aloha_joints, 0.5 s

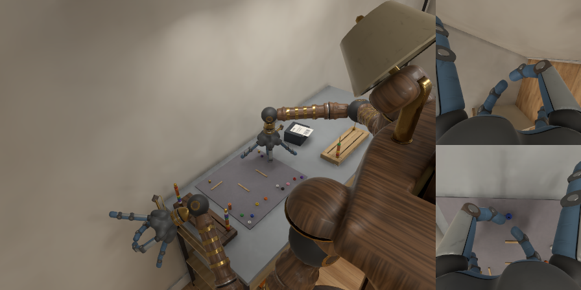R joints 57 70 -96 94 69 -86 -97, 692 -342 883, 0 0 -100, -72 70 0, 23, tips 0 -21 163, 144 0 160, 0 21 163, -146 0 158. L joints 68 22 -75 123 -43 -97 127, 646 509 1066, 43 83 -36, 79 -54 -28, 12, tips 0 16 163, 144 0 159, 0 -16 163, -143 0 160. Torso joints 392. Base. Camera -98 653 2023, 60 -49 -63, -69 -72 -10
[1.192, 0.377, -1.303, 2.146, -0.754, -1.701, 2.213, 0.06, 0.000, 0.016, 0.163, 0.144, 0.000, 0.159, 0.000, -0.016, 0.163, -0.143, 0.000, 0.160, 0.994, 1.218, -1.671, 1.640, 1.208, -1.497, -1.691, 0.12, 0.000, -0.021, 0.163, 0.144, 0.000, 0.160, 0.000, 0.021, 0.163, -0.146, 0.000, 0.158, 0.392, 0.000, 0.000, 0.000]

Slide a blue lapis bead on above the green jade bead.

[1.192, 0.376, -1.303, 2.147, -0.754, -1.700, 2.213, 0.06, 0.000, 0.016, 0.163, 0.146, 0.000, 0.157, 0.000, -0.015, 0.162, -0.147, 0.000, 0.156, 0.992, 1.177, -1.701, 1.605, 1.169, -1.461, -1.716, 0.12, 0.000, -0.021, 0.163, 0.147, 0.000, 0.157, 0.000, 0.021, 0.163, -0.146, 0.000, 0.158, 0.392, 0.000, 0.000, 0.000]
